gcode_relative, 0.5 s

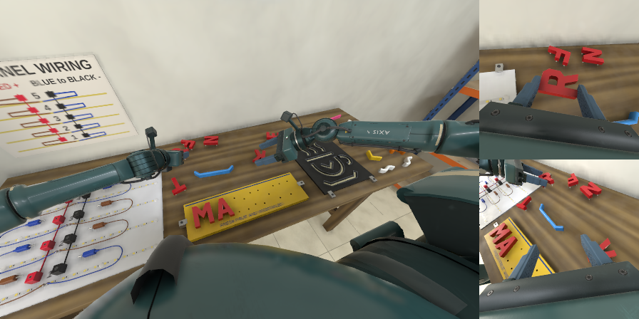R 457 -239 118, 45 66 -60, 83 -57 -1, 77. L 609 44 76, 74 -31 -59, -39 -92 0, 66. Base. Head -20 46. Camera 105 -28 504, 65 -24 -72, -35 -94 0

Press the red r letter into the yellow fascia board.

T2 G91 G1 X-68.4 Y-43.4 Z15.1 A-0.1 B0.1 C-19.6 S56.1
